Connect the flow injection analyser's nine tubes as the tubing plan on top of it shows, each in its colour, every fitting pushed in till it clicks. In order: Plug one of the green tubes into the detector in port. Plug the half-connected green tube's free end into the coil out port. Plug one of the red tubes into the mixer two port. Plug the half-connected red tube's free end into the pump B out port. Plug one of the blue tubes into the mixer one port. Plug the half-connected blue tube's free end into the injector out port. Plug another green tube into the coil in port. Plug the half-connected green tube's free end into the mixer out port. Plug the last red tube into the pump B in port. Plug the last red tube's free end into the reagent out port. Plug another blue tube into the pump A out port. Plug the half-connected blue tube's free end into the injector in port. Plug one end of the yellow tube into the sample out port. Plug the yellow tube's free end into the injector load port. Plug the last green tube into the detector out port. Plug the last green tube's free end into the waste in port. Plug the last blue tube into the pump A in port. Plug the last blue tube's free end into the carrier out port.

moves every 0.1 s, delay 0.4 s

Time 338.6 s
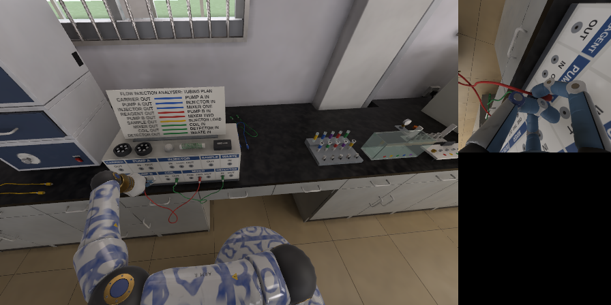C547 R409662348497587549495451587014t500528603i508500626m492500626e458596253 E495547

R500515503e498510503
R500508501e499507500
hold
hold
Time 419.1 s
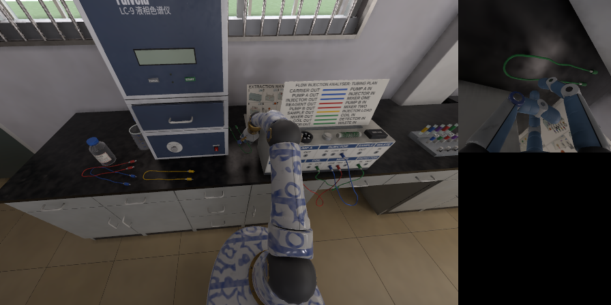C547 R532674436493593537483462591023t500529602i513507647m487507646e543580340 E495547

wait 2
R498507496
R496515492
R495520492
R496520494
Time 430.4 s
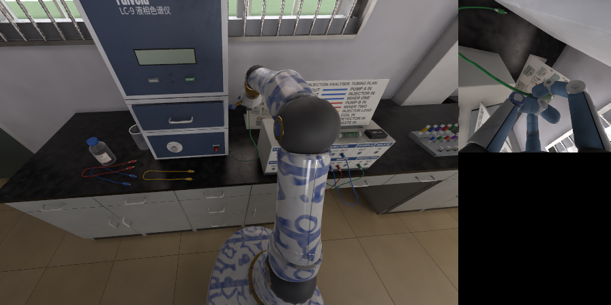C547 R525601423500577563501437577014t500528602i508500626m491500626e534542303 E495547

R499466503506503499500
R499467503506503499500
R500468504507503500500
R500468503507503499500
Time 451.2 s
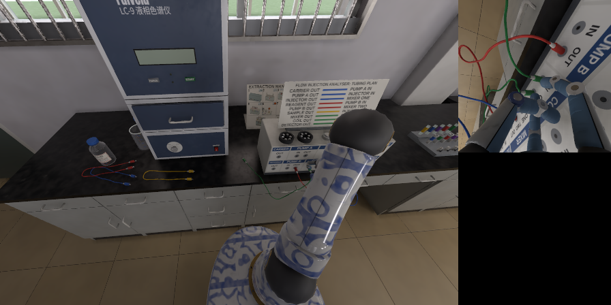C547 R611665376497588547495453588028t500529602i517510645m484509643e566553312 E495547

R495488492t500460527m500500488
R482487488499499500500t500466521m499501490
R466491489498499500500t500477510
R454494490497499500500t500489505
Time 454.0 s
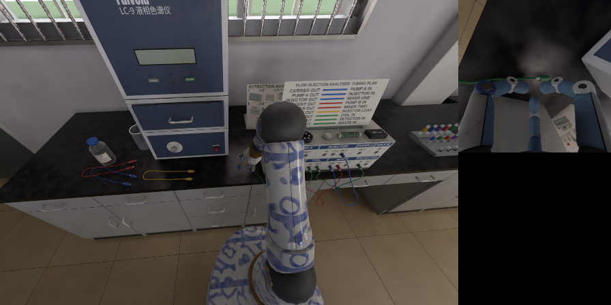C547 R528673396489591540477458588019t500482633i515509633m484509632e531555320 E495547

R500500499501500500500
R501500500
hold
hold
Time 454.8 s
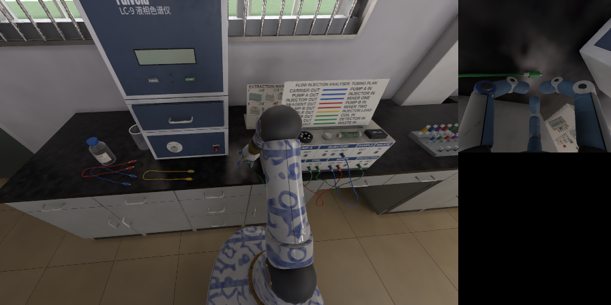C547 R528677406488589544476455586019t500482633i515509633m484509632e532559326 E495547

R501500500t500507504
Rt500513504
Rt500519494
Rt500523485
Rt500522483
Rt500519481
Rt500517480
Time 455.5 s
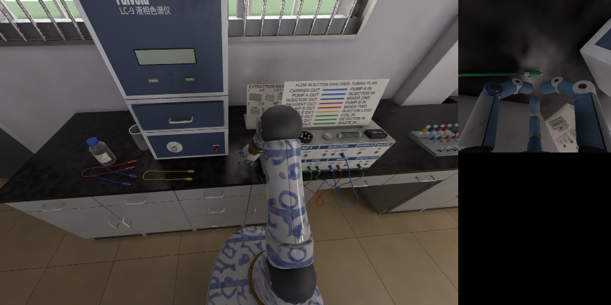C547 R528677406488589544476455586013t500492636i515509633m484509632e532559326 E495547

hold
Rt500506492
hold
hold
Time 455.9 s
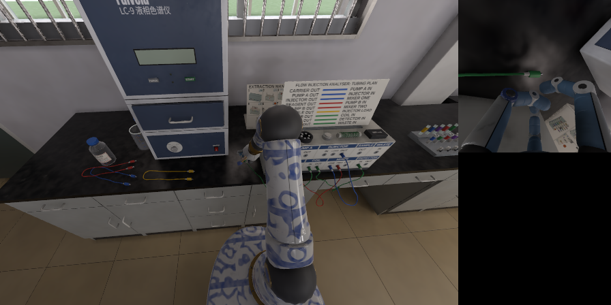C547 R528677406488589544476455586019t500517617i515509633m484509632e532559326 E495547

R500507497500498500500
R500516495500497500500
R501521495500497500500
R501520497
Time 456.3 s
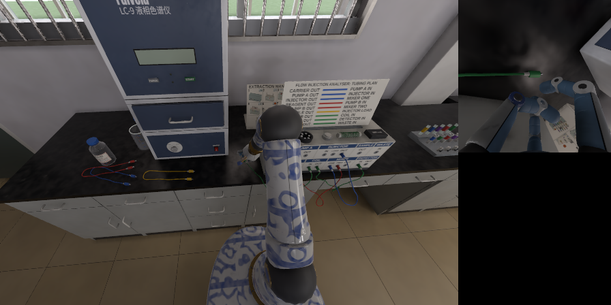C547 R528677406488589544476455586026t500528602i515509633m484509632e532559326 E495547

R500517498
R499512499t500500499
R499506499t500500498
R500501500
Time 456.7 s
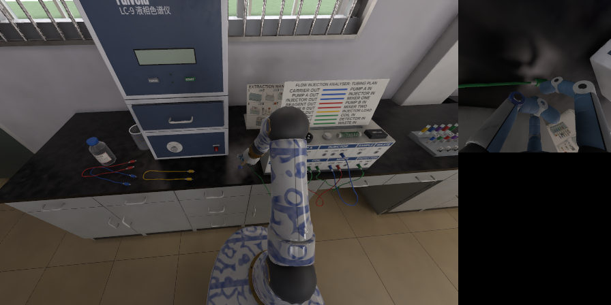C547 R528683404487589543473455585026t500528602i515509633m484509632e538562328 E495547

hold
Rt500500501
hold
R500500500t500500502
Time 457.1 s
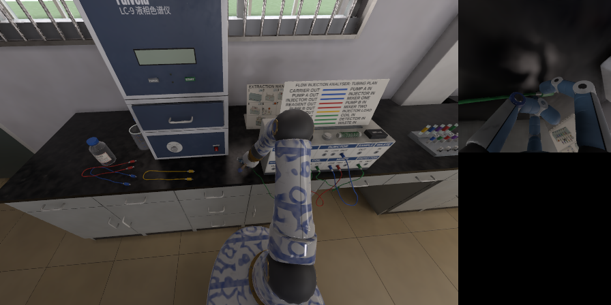C547 R528688404486589543473455585026t500528601i515509633m484509632e543565331 E495547

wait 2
Ri492495502m508495502
Rt500500498i487492490m513492491
Ri486492488m514492488
Ri486493488m513493488
Ri486496487m514496487
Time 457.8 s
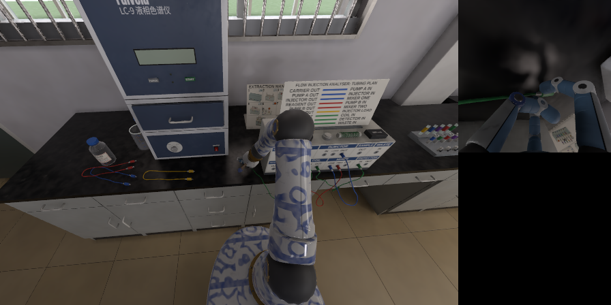C547 R528688404486589543473455585026t500528603i515509633m484509632e543565331 E495547

Rt500500501i484499487m516499487
hold
Rt500500502
hold
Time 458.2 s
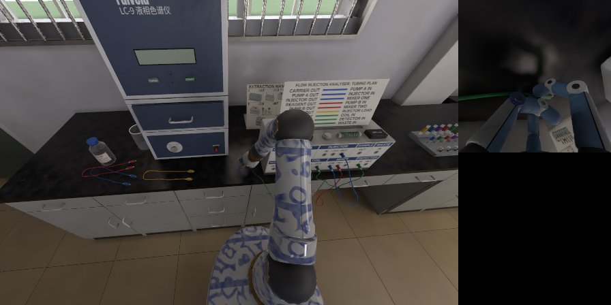C547 R528688404486589543473455585014t500528601i508501628m491501628e543565331 E495547

hold
R500489497498500500500e478492494
R500478493496500499500e461484486
R499470486496501499500e461479480
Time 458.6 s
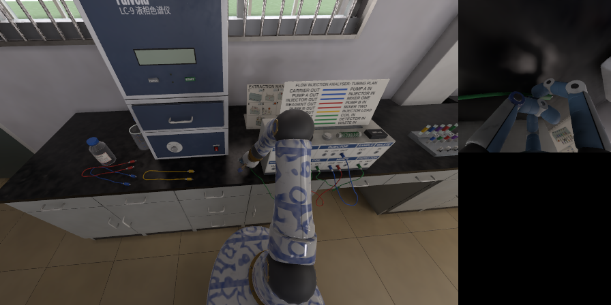C547 R528688404486589543473455585014t500528602i508500626m491500626e543565331 E495547

R501471479496503499500e470478475
R503471470495505498500e478475470
R505472461495507498500e483474465
R506471457495508499500e485473461
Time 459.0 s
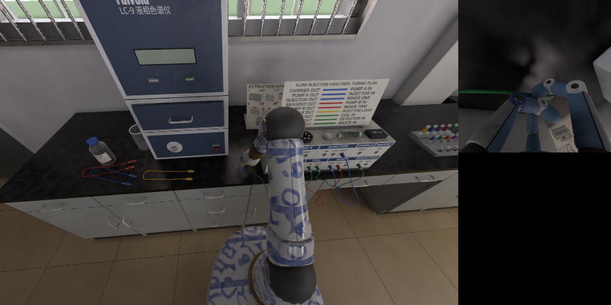C547 R528682402487591540472458586014t500528603i508500626m491500626e536562328 E495547

R507472457495507499500e488476460
R512474461496507499500e494479461
R518476466497507499500
R527478473498506499500
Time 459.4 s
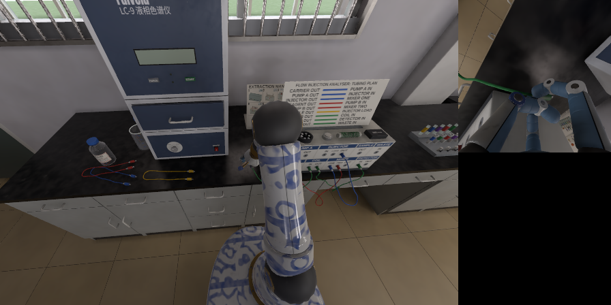C547 R530671390491593536478462590014t500529603i508500626m491500626e527551316 E495547

R536479479499505499500
R543481484499504500500
R547481487500505500500
R548482489501505500500
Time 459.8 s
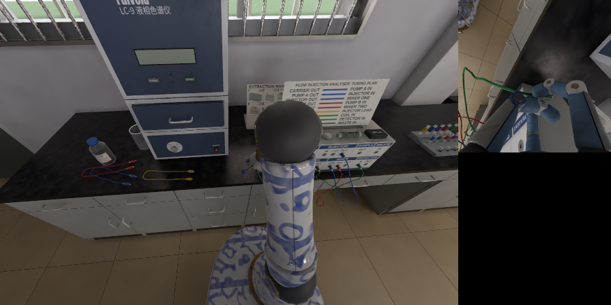C547 R535660374495594533487466593014t500528603i508500626m491500626e525542299 E495547

R547482489501504499500
R548482489501504499500
R548483489502504500500
R548484491502504500500
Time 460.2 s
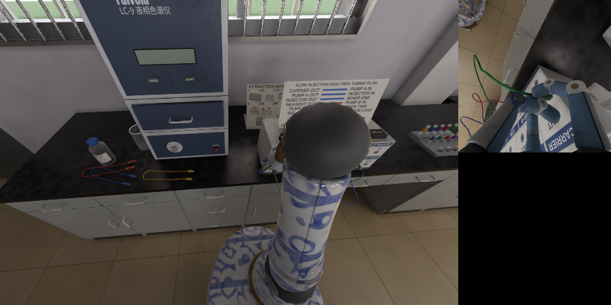C547 R552651366497594534493466594014t500528603i508500626m491500626e533537289 E495547

R547486493501503500500
R547489496501502499500
R546492499502501499500
R545494502e509508526
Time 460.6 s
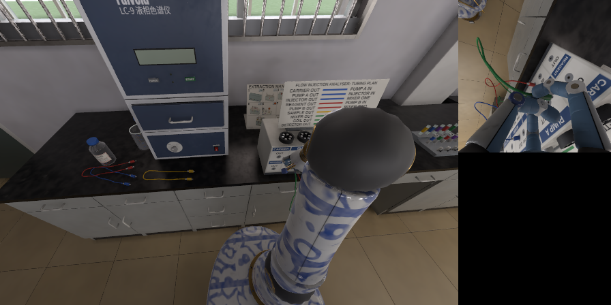C547 R573644362499593536499464593014t500529603i508500626m491500626e539536284 E495547

R545495504502500500500e512511529
R545496505502499500500
R547496504503499500500
R547496504
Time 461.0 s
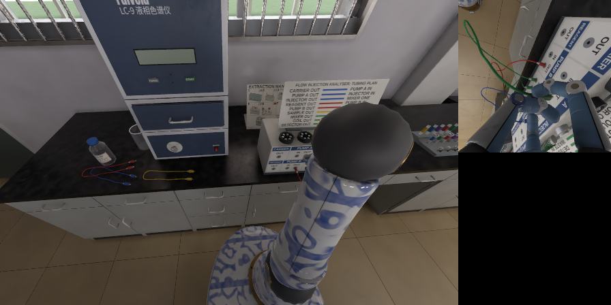C547 R595638360500592539501461592014t500528603i508500626m491500626e543537289 E495547

R546496504502500499500
R545496505503499499500
R546496505
R546496504503499500500e531521516
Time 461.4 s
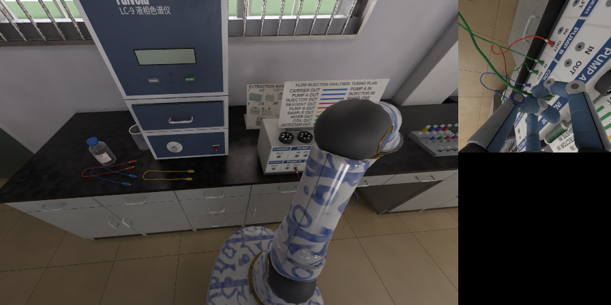C547 R612636362499591541500459591014t500529603i508500626m491500626e550542301 E495547

R545497504
R542502505503500499500
R537507506503500499500
R530512506503499499500
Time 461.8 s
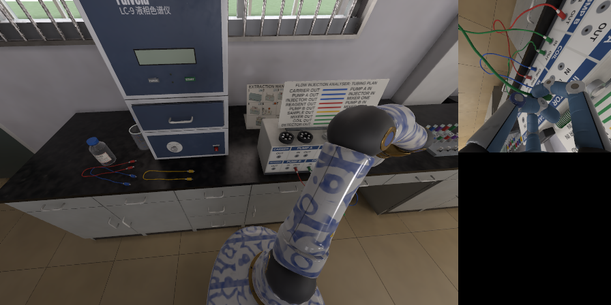C547 R635634364498590543499457590014t500528603i507500626m491500626e562550309 E495547

R523516507
R518522508502500499500
R515526508502500499500
R512529508502499500500
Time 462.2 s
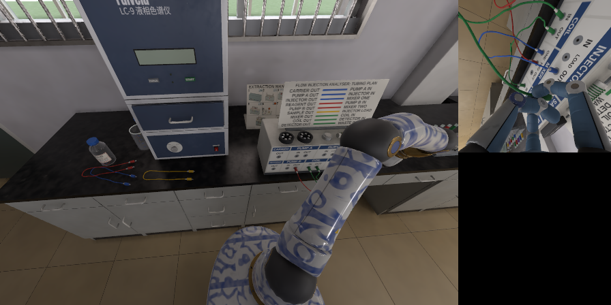C547 R650635366498589546498454589014t500528603i507500626m491500626e576560314 E495547

R511530508502499500500
R510529508
R509525506501500499500e510519506
R505515504
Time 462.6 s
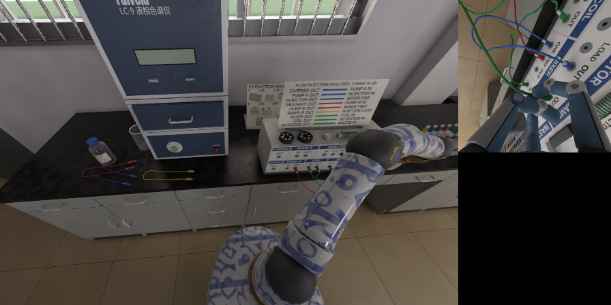C547 R659646370498588548496452588014t500529603i507500626m491500626e585569316 E495547

hold
R500499500501500500500
hold
R500500500
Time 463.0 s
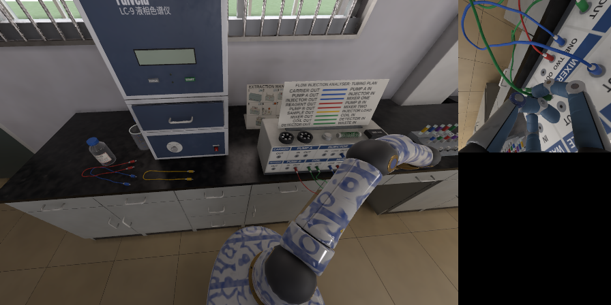C547 R663657373497587549495451587014t500528603i507500626m491500626e591578318 E495547

hold
hold
hold
hold
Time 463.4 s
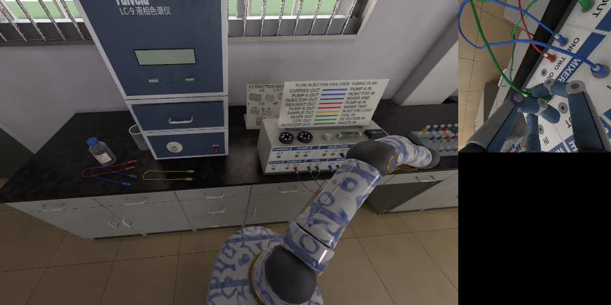C547 R663658373497587550495450586014t500529603i507500626m491500626e592579318 E495547

hold
hold
hold
R498509501499500503500
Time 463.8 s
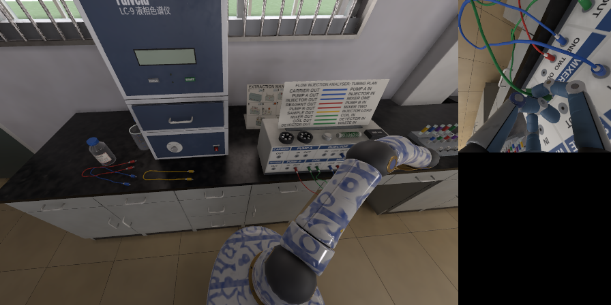C547 R663658373497586550495450586014t500528603i507500626m491500626e592579318 E495547

R497520502498500507500
R497528504497500508500
R496529505498500508500
R496527507499500506500
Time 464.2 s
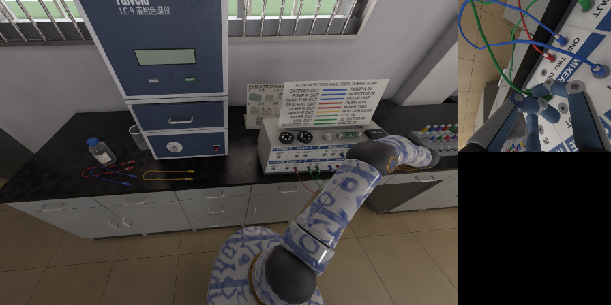C547 R663658373497586550495450586014t500528603i507500626m491500626e592579318 E495547

R498524508
R499520509500500501500
R500515507
R500508504
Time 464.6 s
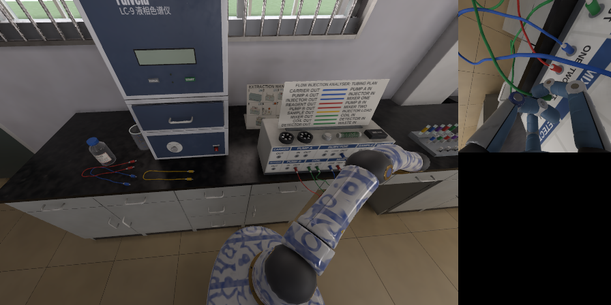C547 R662670375486587547501453588014t500528603i507500626m491500626e597589319 E495547

hold
hold
hold
hold
